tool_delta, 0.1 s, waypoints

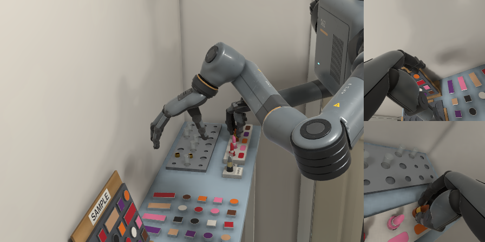R 158 778 1575, 0 100 -1, -46 1 89, 14, tips 17 31 123, 25 61 125, 6 62 124, -14 43 56. L -26 547 1093, 0 100 0, 100 0 6, 96, tips 17 13 122, 29 -106 123, 6 -107 125, -18 -107 121. Base. Camera 821, -2 42 91, 100 4 0

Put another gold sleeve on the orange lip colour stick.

R499500500500500500501t500499500i500501500m500500500r500500503 L501499499 B500500500
